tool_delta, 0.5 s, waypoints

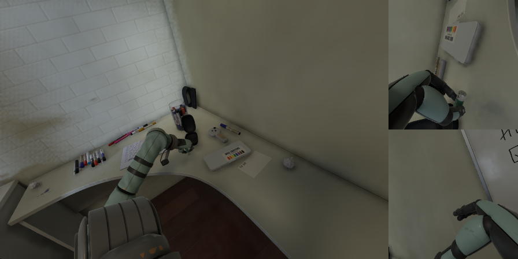R 316 173 7, -47 24 85, 80 -28 53, 81, tips 13 -10 103, 18 89 104, 3 90 105. L -149 463 527, -14 89 43, -96 -2 -28, 3, tips 13 -29 103, 13 -53 104, 5 -38 53. Camera 508, -14 55 83, 97 24 0

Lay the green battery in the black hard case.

R500500500500500500500 L415464533485500470497t501494499i501507498m500500501
